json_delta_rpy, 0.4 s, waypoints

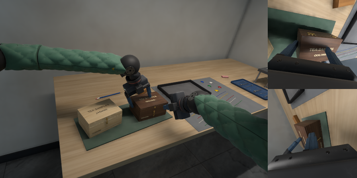R 767 -620 82, 62 44 -64, -53 -37 -77, 0. L 796 -492 81, 22 -30 -93, 53 -76 37, 95. Camera 138 -518 520, 86 9 -50, 15 -98 9

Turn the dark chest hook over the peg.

{"right": {"position": {"x": -16.6, "y": 15.5, "z": -37.9}, "rotation": {"roll": -0.6, "pitch": 0.6, "yaw": 0.0}}, "left": {"position": {"x": 1.3, "y": -1.6, "z": -7.8}, "rotation": {"roll": 0.0, "pitch": 0.1, "yaw": -0.2}, "grip": 0.82}}
